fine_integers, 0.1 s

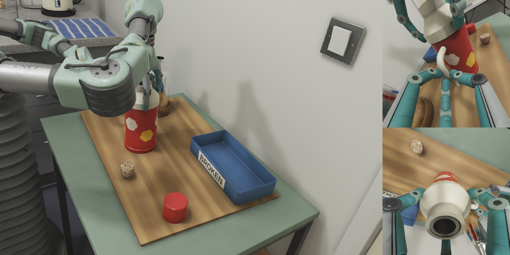R 485 -274 178, 0 1 -100, 28 96 0, 93, tips 0 -55 147, 46 27 146, -49 28 147. L 498 -174 107, 30 -91 -28, -95 -31 0, 11, tips 0 15 146, 14 -7 145, -8 -6 145. Base. Camera 83 -1006 622, 53 65 -54, 81 -57 11
48489,-27430,17828,-4426,-31077,-75,9335,0,-5476,14652,4565,2654,14644,-4921,2768,14657,49774,-17418,10739,16709,-12141,12610,1128,0,1512,14573,1398,-692,14486,-788,-647,14470,0,0,0

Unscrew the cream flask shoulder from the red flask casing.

48473,-27563,17875,1863,-31394,-17,7740,0,-2008,13943,208,133,13034,-368,202,13165,49784,-17416,10758,16693,-12155,12611,1021,-100,-1264,12860,740,929,13765,375,1486,13090,1,-14,-3
